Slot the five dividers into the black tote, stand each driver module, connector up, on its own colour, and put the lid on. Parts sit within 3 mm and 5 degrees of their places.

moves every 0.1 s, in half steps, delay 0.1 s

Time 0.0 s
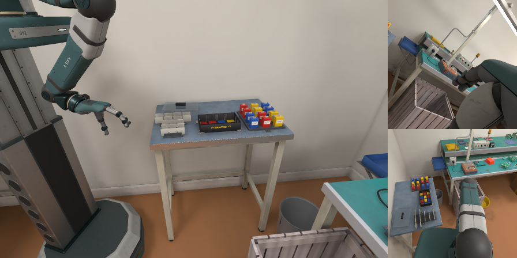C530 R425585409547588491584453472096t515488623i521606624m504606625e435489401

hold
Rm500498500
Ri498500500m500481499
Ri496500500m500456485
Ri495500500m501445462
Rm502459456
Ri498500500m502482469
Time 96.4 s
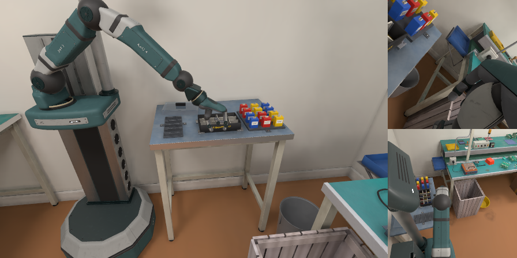C530 R516600419508599486600491496023t515521624i515574626m506543574e415495437

R459498396487504502500
R458500394486504505500
R458500394486504505500
R458500394486504505500
R458498397486504505500
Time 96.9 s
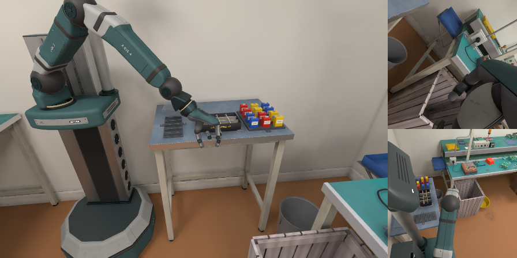C530 R506600394505597475600494494023t515521624i515574626m506543574e411493427

R458498397488504504500
R458500394488504504500
R458500394488504507500
R458500394488504507500
R457500395488504507500
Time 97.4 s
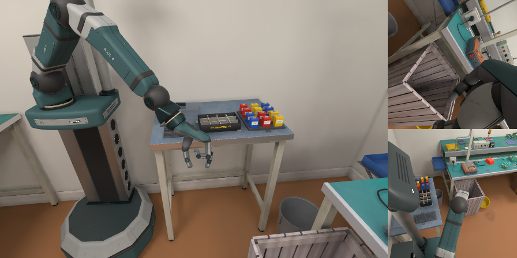C530 R494600364498593463600498490023t515521624i515574626m506543574e407494417

R457500395489504508500
R458500394489504508500
R459500396489504508500
R460500403489502506500
R473500438492502503500
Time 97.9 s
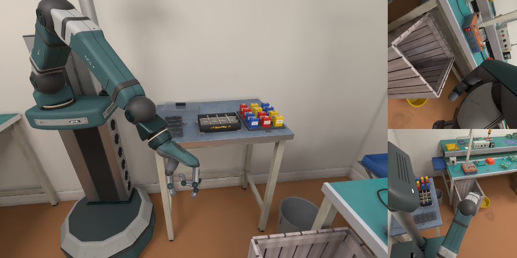C530 R484600339491589456599504488023t515521624i515574626m506543574e404499406

hold
hold
hold
hold
hold
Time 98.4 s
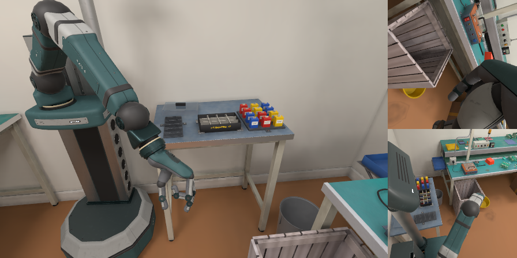C530 R482600333490588454599504487023t515521624i515574626m506543574e404500405

B501500502
B505500506
B511500513
B517500521
B523501528
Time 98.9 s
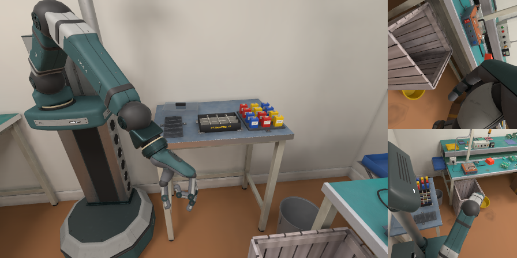C530 R486600334492588453599504490023t515521624i515574626m506543574e406500403

R500500500 B529501535
R501500502 B534501540
B539501546
B544502553
B548503560
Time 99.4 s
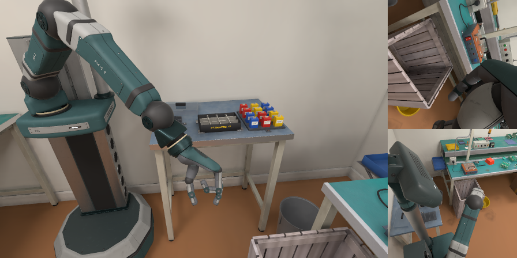C530 R505600338499588453600504505023t515521624i515574626m506543574e417499394

B552503564
R501500502 B555503568
B559504572
B562504577
R501500502498498501500 B564505579
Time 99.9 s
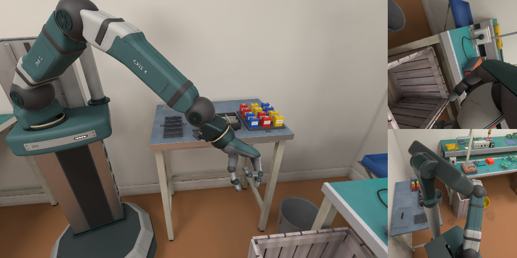C530 R536600352511588454595504530023t515521624i515574626m506543574e437500383

B566505582
R501500502500500500500 B567505582
B568506583
R500500500 B569506585
B569506583
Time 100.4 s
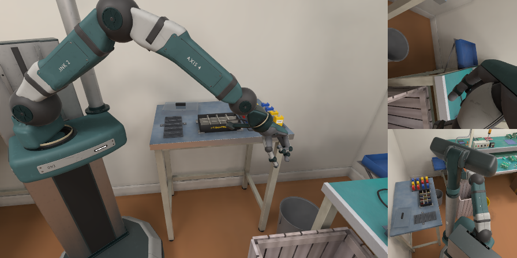C530 R568600380525588459581504559023t515521624i515574626m506543574e464500378

B568506582
B566506581
B564505578
B562505575
B560505572
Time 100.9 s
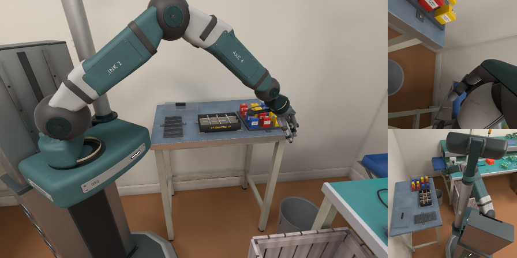C530 R589600414536588469559505580023t515521624i515574626m506543574e491500381

B556504568
B553504563
B549504559
R500500500 B544503553
R499500498 B539503545
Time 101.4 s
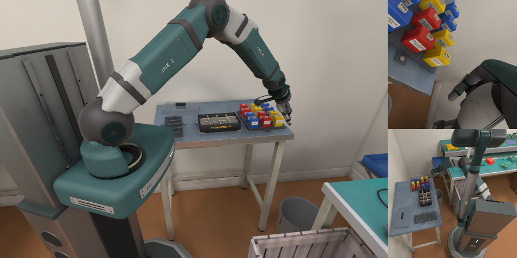C530 R598600446542588479537505593023t515521624i515574626m506543574e510500389

B534502539
B530502532
R502500499 B524501525
B518501517
R500498497 B512501511
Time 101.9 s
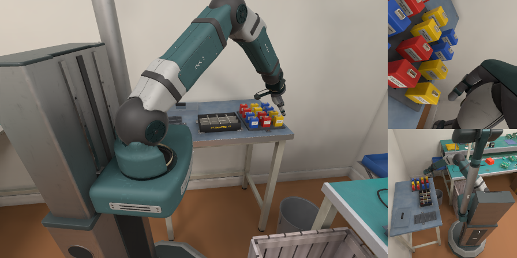C530 R600600465545588485524505597023t515521624i515574626m506543574e520500395

B506501506
hold
hold
hold
hold
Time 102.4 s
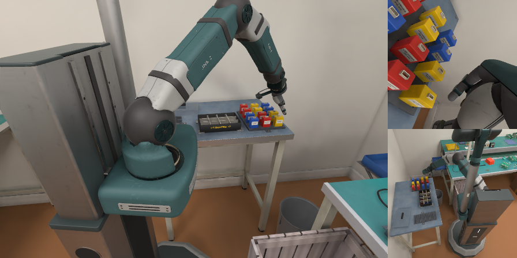C530 R601600465545588485523505597023t515521624i515574626m506543574e521500395

hold
hold
hold
hold
hold
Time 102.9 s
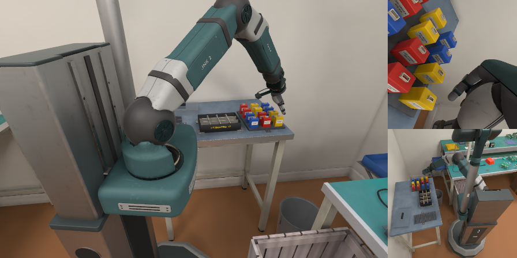C530 R600600466545588485523505597023t515521624i515574626m506543574e521500395

R494522512 B500500500
R488544521500498503500
R490548517
R495538506
R498520501
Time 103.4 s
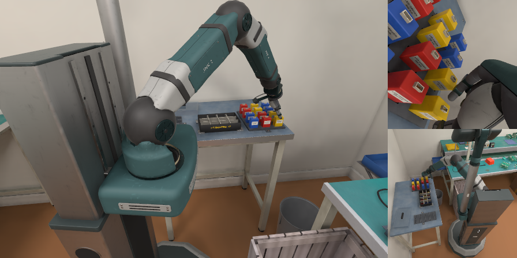C530 R599609469544588486522505598023t515521624i515574626m506543574e522505399

hold
hold
Rt500506500i500493500
hold
Ri500493499
Rt500505500i500493499
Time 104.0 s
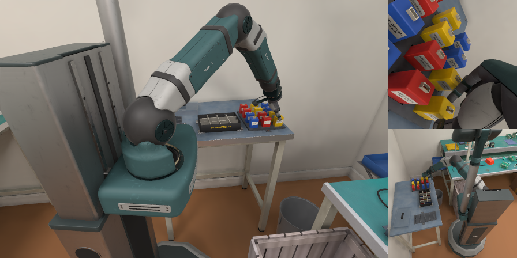C530 R599610469544588486522505598015t515526624i515568626m506543574e523506399

Ri500496500
Rt500502499i500497499
Rt500506498i501493498m500500497
hold
R500498500t500507499i501493499m500500497
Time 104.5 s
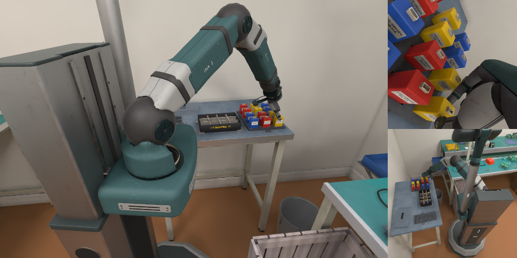C530 R599610469544588486522505598013t515527624i515565625m506543573e523506399

R500486500m500500497
R500472500m500500497
R499448498m500500497
R501430494
R506432475500504500500m500500497
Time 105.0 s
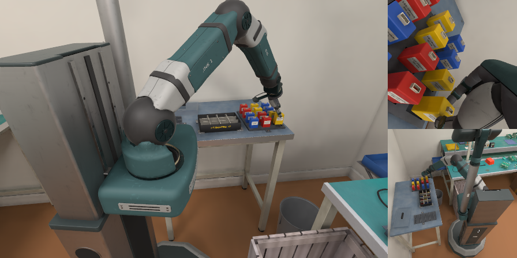C530 R599599469545588486522505598012t515527624i515565626m507543568e520500396

R512448453500508500500
R520472430500512500500
R527490415500514500500m500501498
R528500407500516500500
R527500412500514500500
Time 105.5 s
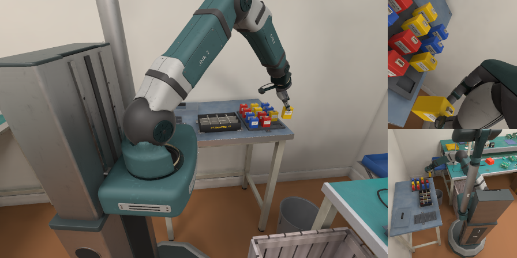C530 R604593450543589482532504595013t515527624i515565626m507544564e519492387

R517500442
R509500478498504501500
R504500495
hold
hold
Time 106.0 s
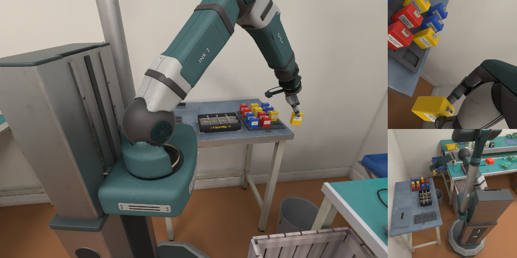C530 R606593443542589480536505593013t515527624i515565626m507544564e520490384

hold
B496500502
B486500507
B471500517
B457499527
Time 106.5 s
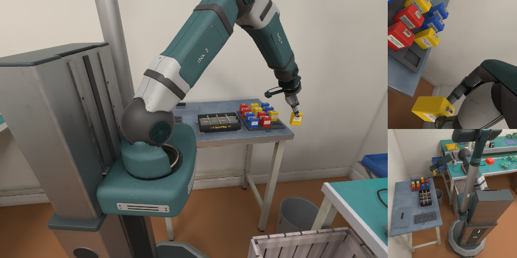C530 R602593444541589480535505593013t515527624i515565626m507544564e513490385

R494496502 B448498534
B443498535
R500500500 B442497534
B445498532
B453498526
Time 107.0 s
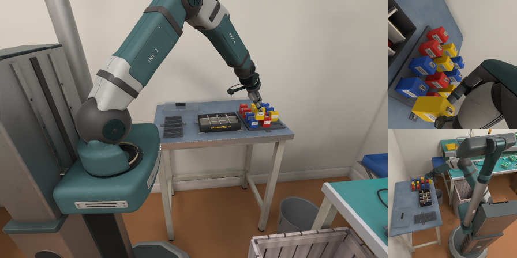C530 R557593464544589485523505597013t515527624i515565626m507544564e480490394

R503500498 B466498519
R503502498500500500500 B482499511
R504502499
hold
R502500499
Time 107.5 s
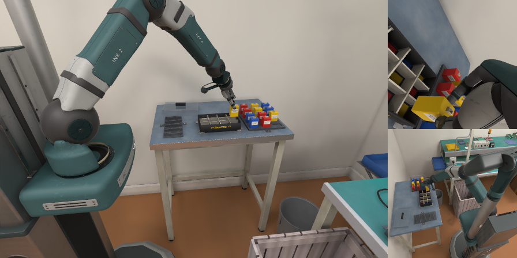C530 R544593468544589487519505598013t515527624i515565626m507544564e469490395

hold
hold
hold
hold
hold
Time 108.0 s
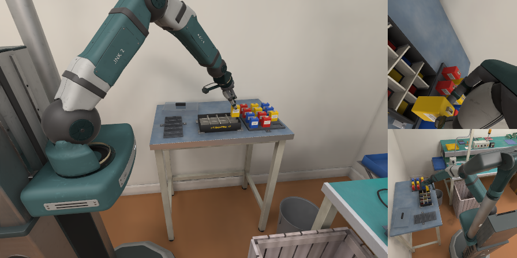C530 R544593468544589487520505598013t515527624i515565626m507544564e469490395

R502518499502500499500 B500500500
R503540500502500496500
R503552500
R500552500
R500546500
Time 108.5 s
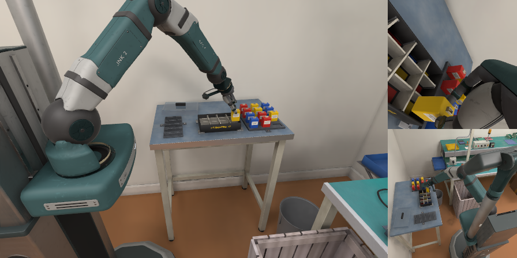C530 R545601468546588488520504598013t515527624i515565626m507544564e472495398

R500540500
R500530500
R500518500
hold
hold
